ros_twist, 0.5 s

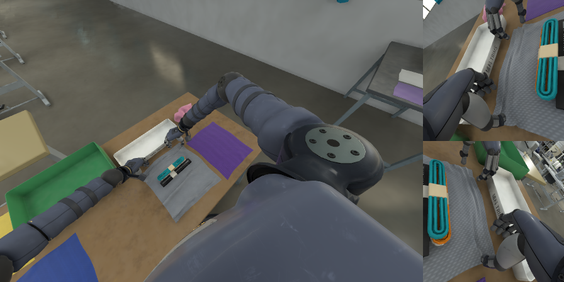R 588 -173 36, 1 2 -100, 52 86 2, 52, tips 15 14 124, 21 80 125, 4 81 126, -12 81 122, -27 83 109. L 556 44 35, 2 -1 -100, -74 67 -2, 52, tips 15 -13 124, 21 -80 125, 4 -81 125, -12 -82 121, -27 -83 109. Base. Head -40 56. Camera 105 -45 751, 43 -36 -83, -64 -77 0

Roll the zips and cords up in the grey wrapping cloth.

right_twist: {linear: {x: 0.000, y: 0.001, z: -0.042}, angular: {x: 0.00, y: 0.00, z: 0.03}}
right_gripper: {position: 0.052}
right_thumb: {thumb_x: 0.000, thumb_y: 0.000, thumb_z: 0.000}
right_index: {index_x: 0.000, index_y: 0.000, index_z: 0.000}
right_middle: {middle_x: 0.000, middle_y: 0.000, middle_z: 0.000}
right_ring: {ring_x: 0.000, ring_y: 0.000, ring_z: 0.000}
right_little: {little_x: 0.000, little_y: 0.000, little_z: 0.000}
left_twist: {linear: {x: 0.001, y: -0.001, z: -0.042}, angular: {x: 0.00, y: 0.00, z: -0.04}}
left_gripper: {position: 0.052}
left_thumb: {thumb_x: 0.000, thumb_y: 0.000, thumb_z: 0.000}
left_index: {index_x: 0.000, index_y: 0.000, index_z: 0.000}
left_middle: {middle_x: 0.000, middle_y: 0.000, middle_z: 0.000}
left_ring: {ring_x: 0.000, ring_y: 0.000, ring_z: 0.000}
left_little: {little_x: 0.000, little_y: 0.000, little_z: 0.000}
cmd_vel: {linear: {x: 0.000, y: 0.000}, angular: {z: 0.000}}
head: {pan: 0.00, tilt: 0.00}
